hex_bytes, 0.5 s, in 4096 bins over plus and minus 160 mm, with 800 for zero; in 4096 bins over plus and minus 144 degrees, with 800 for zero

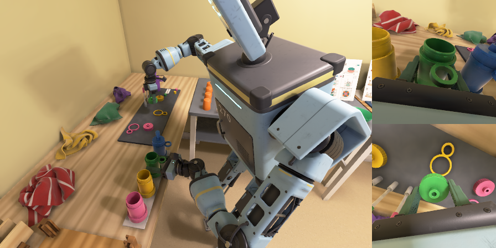R -210 606 1035, 0 100 0, 42 0 -91, 59. L -145 646 545, -94 17 31, 32 1 95, 57. Base. Camera 718, 0 61 79, 100 -1 0

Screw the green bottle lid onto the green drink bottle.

5FEC2276A7FC8015BB858800800800800800800918800800800
